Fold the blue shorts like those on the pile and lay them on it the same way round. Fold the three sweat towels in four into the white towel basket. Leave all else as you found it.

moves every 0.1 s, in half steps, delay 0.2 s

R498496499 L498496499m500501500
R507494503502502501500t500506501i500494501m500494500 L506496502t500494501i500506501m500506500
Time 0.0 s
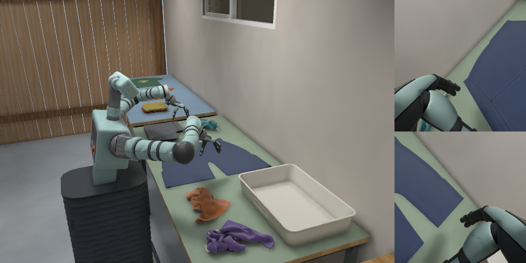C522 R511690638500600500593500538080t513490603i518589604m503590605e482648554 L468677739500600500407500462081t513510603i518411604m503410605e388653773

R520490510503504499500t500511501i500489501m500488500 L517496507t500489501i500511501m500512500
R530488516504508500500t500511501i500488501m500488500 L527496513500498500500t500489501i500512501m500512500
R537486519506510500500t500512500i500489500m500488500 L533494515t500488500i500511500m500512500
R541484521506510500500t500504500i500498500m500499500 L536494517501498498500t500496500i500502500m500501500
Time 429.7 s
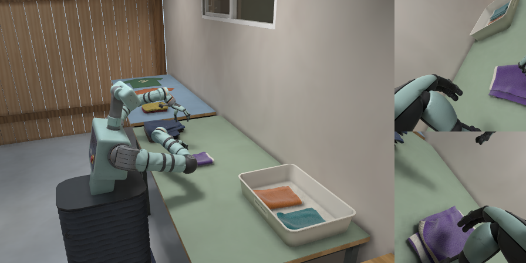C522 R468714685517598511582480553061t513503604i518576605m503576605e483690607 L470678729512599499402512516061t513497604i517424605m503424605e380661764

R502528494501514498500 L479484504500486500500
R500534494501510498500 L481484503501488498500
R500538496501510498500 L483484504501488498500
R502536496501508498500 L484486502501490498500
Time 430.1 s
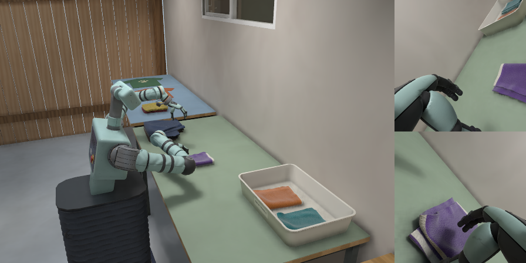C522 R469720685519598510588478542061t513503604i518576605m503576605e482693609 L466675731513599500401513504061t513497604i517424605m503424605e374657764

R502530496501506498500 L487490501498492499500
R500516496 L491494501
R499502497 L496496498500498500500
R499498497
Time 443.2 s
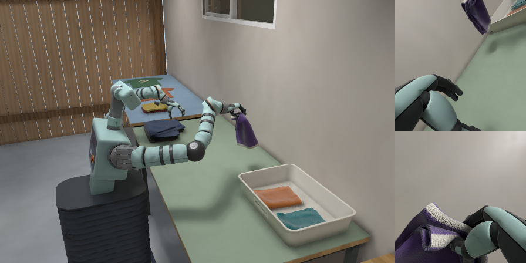C522 R555649659552583521576444531008t513532603i516553605m504552606e493659578 L463673732514599500401514497061t513497604i517424605m503424605e369653763

R533492466502500496500
R531494467502502496500
R525496471
R521498476501500498500
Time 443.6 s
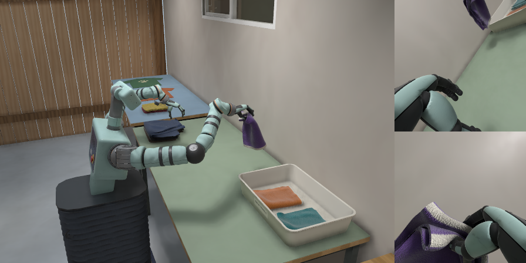C522 R563648651554581522575442531008t513533603i516553605m504552606e492659574 L463673732514599500401514497061t513497604i517424605m503424605e369653763

R511498483
hold
R498496499501500498500
hold
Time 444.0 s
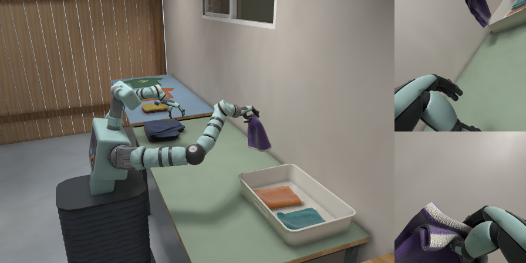C522 R568648646554581522575441531008t513533603i516553605m504552606e492660572 L463673732514599500401514497061t513497604i517424605m503424605e369653763

R496496498
hold
hold
hold
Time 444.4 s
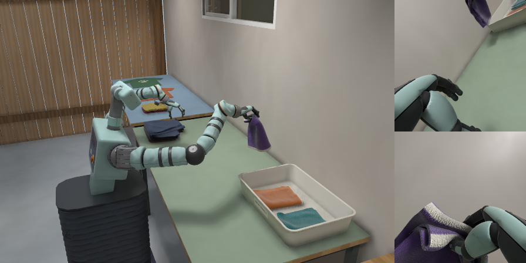C522 R569648646555581522575441531008t513533603i516553605m504552606e492660572 L463673732514599500401514497061t513497604i517424605m503424605e369653763

hold
hold
B500495500
B501485500
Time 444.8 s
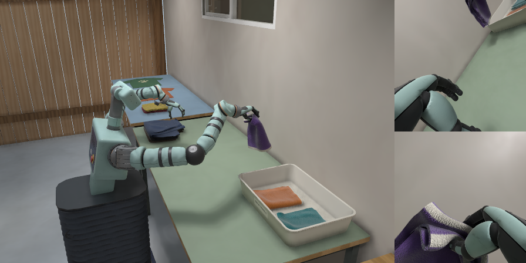C522 R568648646555581522575441531008t513533603i516553605m504552606e492660572 L463673732514599500401514497061t513497604i517424605m503424605e369653763

B501472500
B501460499
B502450499
B502443500
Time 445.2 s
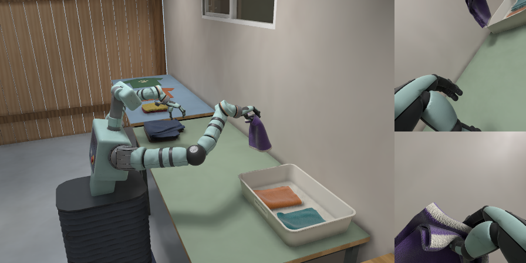C522 R570647642555581522574441531008t513533603i516553605m504552606e495660566 L465673728514599500401514496061t513497604i517424605m503424605e373653757

B502440500
B502440499
B502443499
B502449499
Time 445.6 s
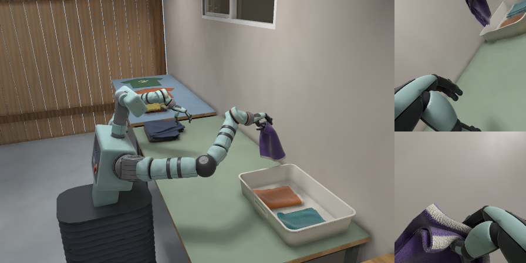C522 R581648617555581522575441530008t513533603i516553605m504552606e505660543 L476673703514599500401514497061t513497604i517424605m503424605e383653735

B501458499
B501469500
B501482500
hold
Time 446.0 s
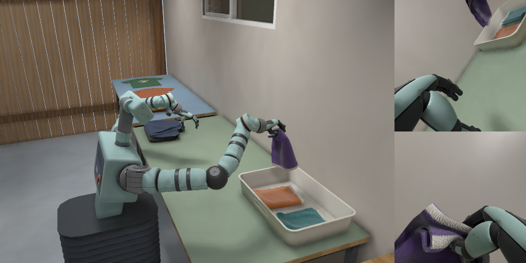C522 R591648595555581522575441530008t513533603i516553605m504552606e514660522 L486673681514599501401514497061t513497604i517424605m503424605e392653714

hold
hold
hold
hold
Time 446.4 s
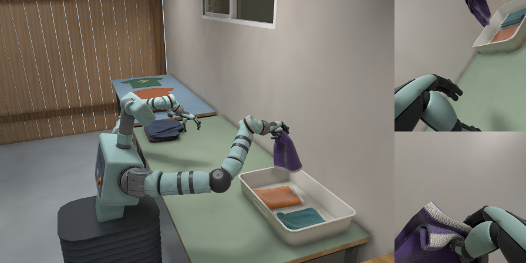C522 R592648592555581522575441530008t513533603i516553605m504552606e516660518 L487673678514599500401514497061t513497604i517424605m503424605e393653710

hold
hold
hold
hold
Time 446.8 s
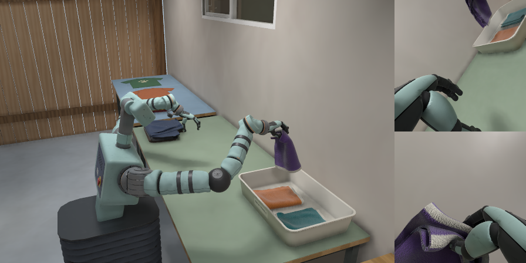C522 R592648592555581522575441530008t513533603i516553605m504552606e516660518 L487673678514599500401514497061t513497604i517424605m503424605e394653710

hold
hold
hold
hold
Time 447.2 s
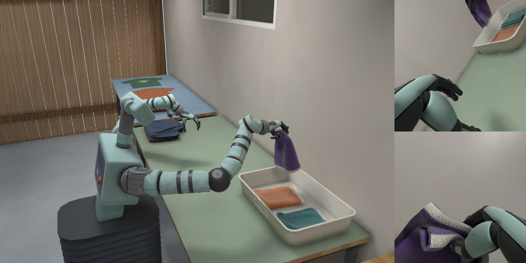C522 R592648592555581522575441530008t513533603i516553605m504552606e516660518 L487673678514599500401514497061t513497604i517424605m503424605e394653710

hold
hold
hold
hold
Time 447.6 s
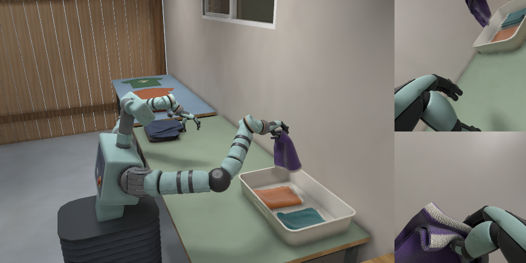C522 R592648592555581522575441530008t513533603i516553605m504552606e516660518 L487673678514599500401514497061t513497604i517424605m503424605e394653710

hold
hold
hold
hold
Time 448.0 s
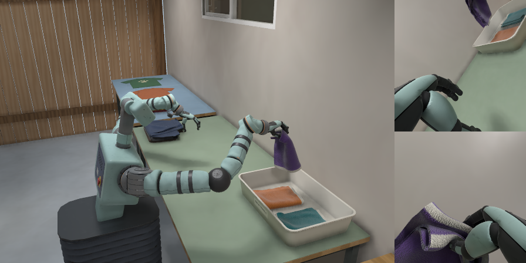C522 R592648592555581522575441530008t513533603i516553605m504552606e516660518 L487673678514599500401514497061t513497604i517424605m503424605e394653710

hold
hold
hold
hold
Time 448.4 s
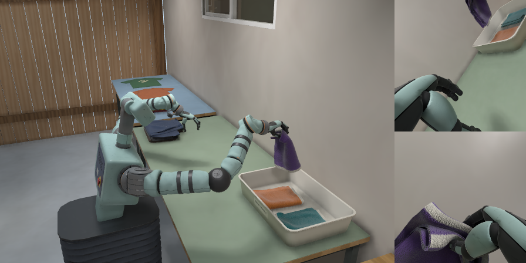C522 R592648592555581522575441530008t513533603i516553605m504552606e516660518 L487673678514599500401514497061t513497604i517424605m503424605e394653710

hold
hold
hold
hold
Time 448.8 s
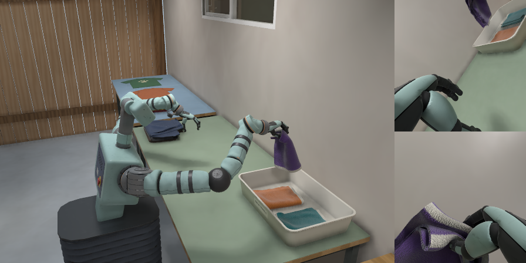C522 R592648592555581522575441530008t513533603i516553605m504552606e516660518 L487673678514599500401514497061t513497604i517424605m503424605e394653710

hold
hold
hold
hold
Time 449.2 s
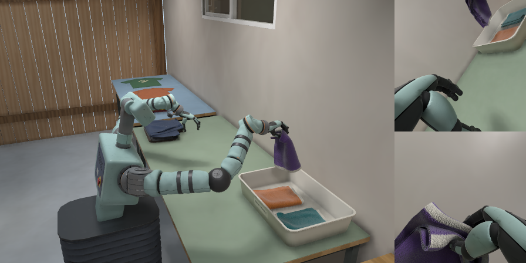C522 R592648592555581522575441530008t513533603i516553605m504552606e516660518 L487673678514599500401514497061t513497604i517424605m503424605e394653710

R502502501
R505510504
R509514506
R510514506
R510516506
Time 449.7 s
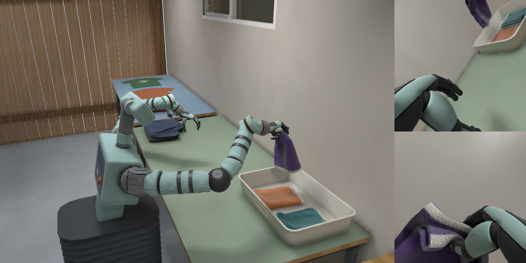C522 R593649593555581522575441530008t513533603i516553605m504552606e516660519 L487673678514599500401514497061t513497604i517424605m503424605e394653710

R510516506
R512518507
R514518508
R514520508
